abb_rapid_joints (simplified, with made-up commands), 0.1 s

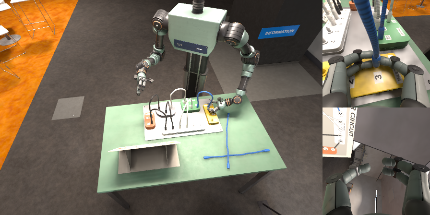R joints -14 11 128 51 -30 -59, 531 -162 421, 90 44 -1, -17 36 92, 23, tips 0 -20 129, 12 19 131, -12 20 131. L joints -42 27 87 111 -57 -39, 184 211 56, 34 -82 -46, -93 -37 -3, 10, tips 0 14 127, 12 -12 130, -12 -13 129. Torso joints 887. Base. Camera 1117 302 1188, -54 -30 -78, -44 90 -4
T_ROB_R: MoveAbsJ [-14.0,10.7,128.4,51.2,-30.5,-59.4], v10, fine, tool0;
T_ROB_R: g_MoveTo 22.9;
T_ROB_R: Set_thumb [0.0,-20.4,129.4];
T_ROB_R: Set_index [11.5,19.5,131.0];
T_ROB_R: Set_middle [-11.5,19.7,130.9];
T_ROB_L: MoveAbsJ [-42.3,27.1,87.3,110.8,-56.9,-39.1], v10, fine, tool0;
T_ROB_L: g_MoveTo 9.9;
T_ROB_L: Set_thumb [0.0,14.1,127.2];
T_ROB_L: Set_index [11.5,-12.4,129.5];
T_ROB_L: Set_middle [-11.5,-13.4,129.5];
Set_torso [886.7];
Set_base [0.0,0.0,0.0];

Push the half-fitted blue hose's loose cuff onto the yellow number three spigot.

T_ROB_R: MoveAbsJ [-14.0,10.7,128.7,50.9,-30.6,-59.0], v20, fine, tool0;
T_ROB_R: Set_thumb [0.0,-20.3,129.4];
T_ROB_R: Set_index [11.5,19.4,131.0];
T_ROB_R: Set_middle [-11.5,19.8,130.8];
T_ROB_L: MoveAbsJ [-43.0,27.4,88.2,111.0,-56.4,-38.9], v40, fine, tool0;
T_ROB_L: g_MoveTo 0.0;
T_ROB_L: Set_thumb [0.0,1.2,120.2];
T_ROB_L: Set_index [11.5,0.3,123.0];
T_ROB_L: Set_middle [-11.5,-1.2,123.1];
